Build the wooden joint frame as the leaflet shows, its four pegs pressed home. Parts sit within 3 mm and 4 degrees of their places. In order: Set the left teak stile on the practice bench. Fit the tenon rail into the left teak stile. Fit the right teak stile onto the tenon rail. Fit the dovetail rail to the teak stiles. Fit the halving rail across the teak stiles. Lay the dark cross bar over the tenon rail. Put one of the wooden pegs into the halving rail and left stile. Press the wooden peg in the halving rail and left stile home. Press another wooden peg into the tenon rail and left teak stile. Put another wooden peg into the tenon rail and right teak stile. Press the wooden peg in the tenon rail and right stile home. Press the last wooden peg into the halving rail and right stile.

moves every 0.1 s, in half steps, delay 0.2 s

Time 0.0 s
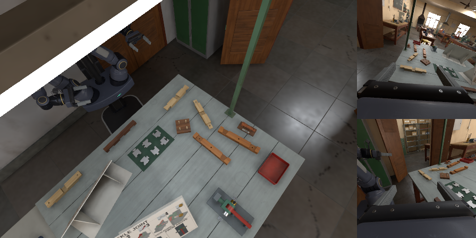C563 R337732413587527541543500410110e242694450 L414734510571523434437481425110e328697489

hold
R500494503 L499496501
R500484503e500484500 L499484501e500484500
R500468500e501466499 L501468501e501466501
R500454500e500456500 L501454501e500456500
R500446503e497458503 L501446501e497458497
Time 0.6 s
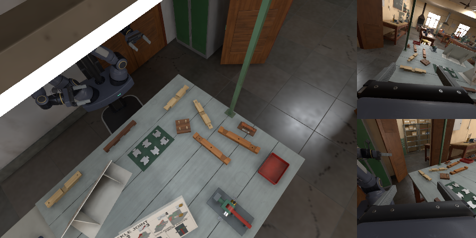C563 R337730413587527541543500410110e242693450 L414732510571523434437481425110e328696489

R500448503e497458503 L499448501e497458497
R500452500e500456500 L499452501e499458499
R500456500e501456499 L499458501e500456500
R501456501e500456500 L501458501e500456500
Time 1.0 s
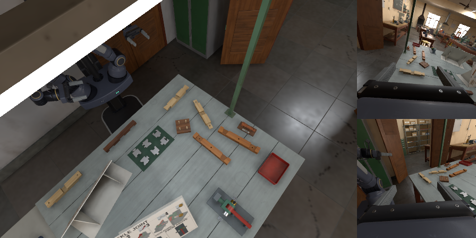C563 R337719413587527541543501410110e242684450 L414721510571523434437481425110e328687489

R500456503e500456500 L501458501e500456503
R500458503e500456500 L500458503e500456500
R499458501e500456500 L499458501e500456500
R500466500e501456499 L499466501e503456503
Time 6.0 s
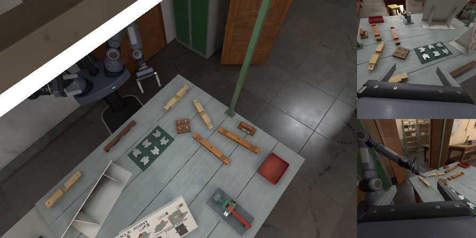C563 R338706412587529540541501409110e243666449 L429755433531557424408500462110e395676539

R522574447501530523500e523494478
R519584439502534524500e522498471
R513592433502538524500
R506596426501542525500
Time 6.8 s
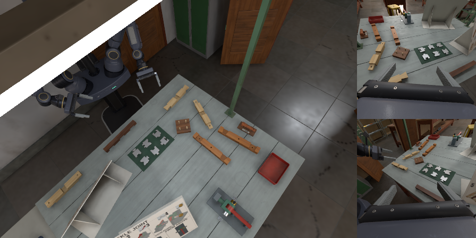C563 R345737389584554503496511401110e250666437 L429755433531557424408500462110e395676539

R471554429492544509500e479520458
R470538436493540504500e478520465
R470524444493536502500e476522472
R469514451492532500500e475520477
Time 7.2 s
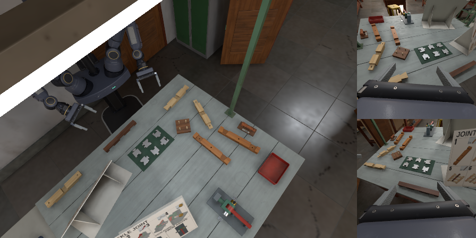C563 R341751374575561477466506406110e247670427 L429755433531557424408500462110e395675539

R472506460491528497500e477516484
R475500468493522496500e481514488
R480500478494516497500e486512492
R487498488496510499500e491506495
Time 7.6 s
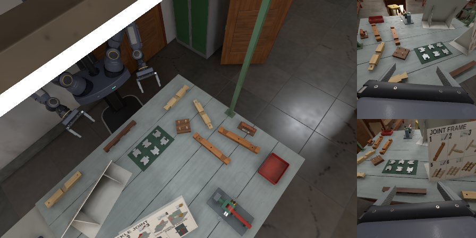C563 R335755363568559457445501416110e242674422 L429755433531557424408500462110e395676539

Re497502497
hold
hold
hold
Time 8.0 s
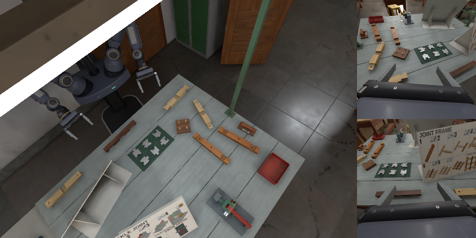C563 R332755360565557450439500421110e240675421 L429755433531557424408500462110e395676539

hold
hold
hold
R497496503
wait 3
B500502498
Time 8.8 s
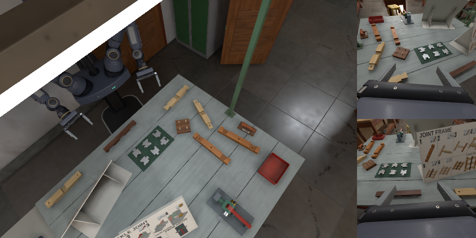C563 R332755360565557450439500421110e240675422 L429755433531557424408500462110e395676539

B501509491
B502521481
B503533469
B504543459
R502498504 B505553450
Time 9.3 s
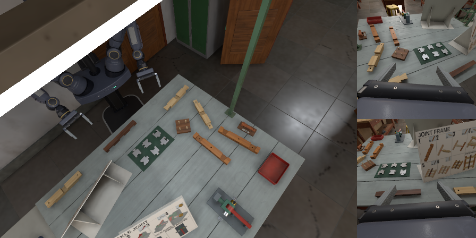C563 R331755361564557448437500423110e241675425 L430755432530557424407501464110e400676539

B506560443
B507565438
B508569435
B508568436
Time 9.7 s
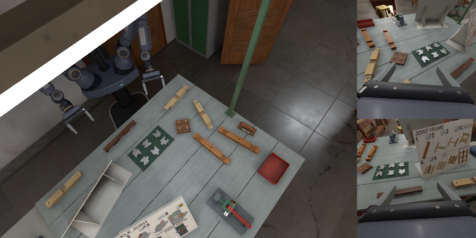C563 R331755369556557440427500432110e250675445 L438755426519557420403500477110e422676536

B508568436
B507563439
B507559443
B506552450
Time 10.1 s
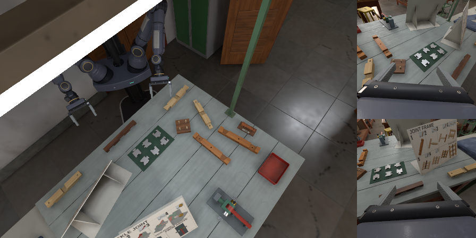C563 R331755380544557431416500446110e265675469 L448755416504557418400500496110e451676527

B504542460
B502532470
B501519482
L493496502
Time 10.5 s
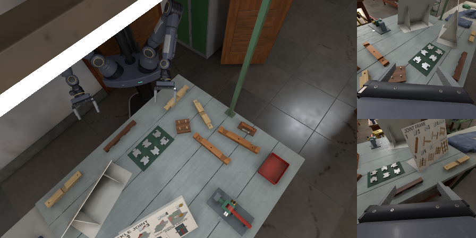C563 R333755388533557425409500459110e280675486 L453755406492557419401500510110e473676516

hold
hold
hold
hold
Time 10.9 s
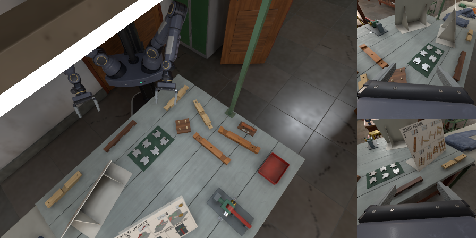C563 R333755389531557424407500462110e284675489 L454755404489557419401500514110e477675513

hold
hold
L500500500500500500460
L509504496500496500460
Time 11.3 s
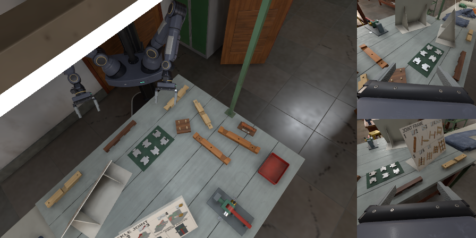C563 R333755389531557424407500462110e284675489 L454755404489557419401500513110e477675513

L519512488500490500460
L537524474500482500460
L557536460502474500500
L571548449501468502500
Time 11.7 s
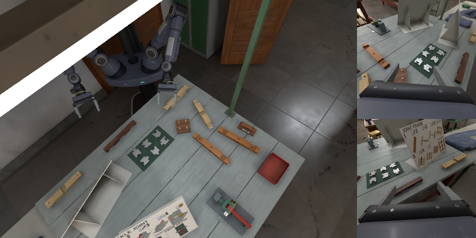C563 R333755389531557424407500462110e284675489 L456757402493558419400500509085e479677511

L576552446502464500500
L578554446502462500500
L579552444504462501500
L581554445504460501500
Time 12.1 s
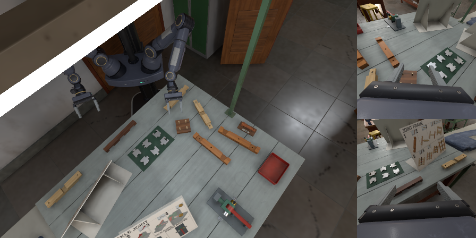C563 R333755389531557424407500462110e284675489 L471767391511559420401499486066e488686500

L579554444502460500500
L578554446502462500500
L578552446502462500500
L578550446502462500500
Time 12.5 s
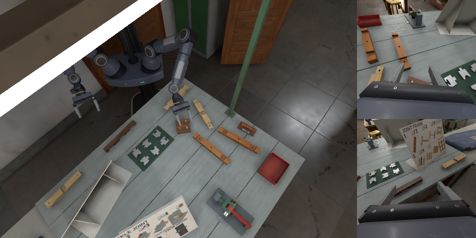C563 R333755389531557424407500462110e284675489 L487779379532561427409499460066e493699485

L578550446500462500500
L572546453500466500500
L563542459500468500500
L546528470500476500500
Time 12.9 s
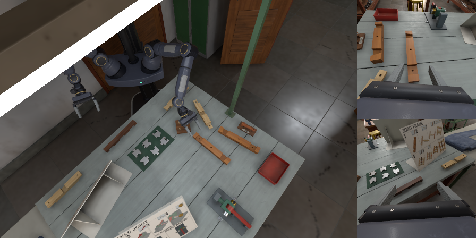C563 R333755389531557424407500462110e284675489 L503790368549562439422500437066e492712470

L529516480500484500500
L516504493
hold
hold
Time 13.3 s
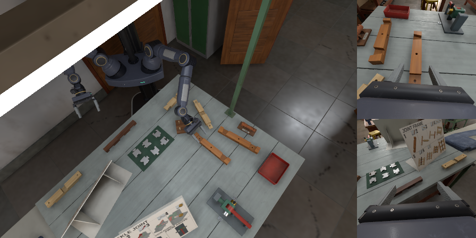C563 R333755389531557424407500462110e284675490 L511796362557563448433500426066e490722461

hold
L500498500
hold
hold
hold
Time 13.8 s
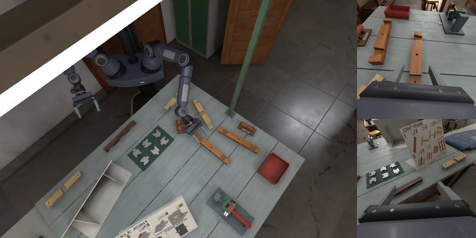C563 R333755389531557424407500462110e284675489 L512796361557563448433500426066e489723461

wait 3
L504504499
L510512492
L523526483
L528534476
L528544478
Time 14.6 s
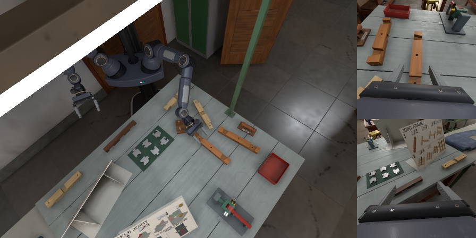C563 R333755389531557424407500462110e284675489 L513798360557563448433500426066e489724460

L518542486
L512536493500500500500
L505522495
L502510499
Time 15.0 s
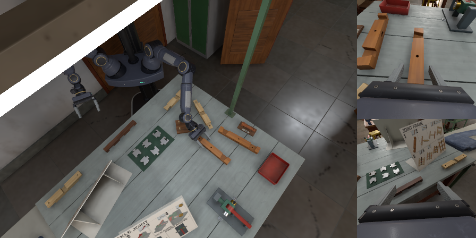C563 R333755389531557424407500462110e284675490 L518807356557563448433500426066e488733456

hold
hold
L500498502500500500460
L500498502500500500460
L500498502500500500460
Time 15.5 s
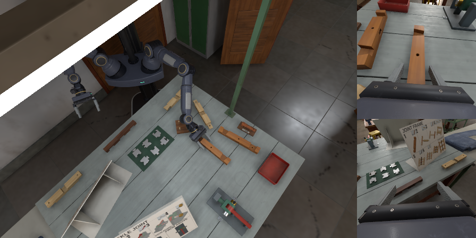C563 R333755389531557424407500462110e284675490 L519809355557563448433500426066e487736455

hold
L500496502500500500460
L500496502500500500460
hold
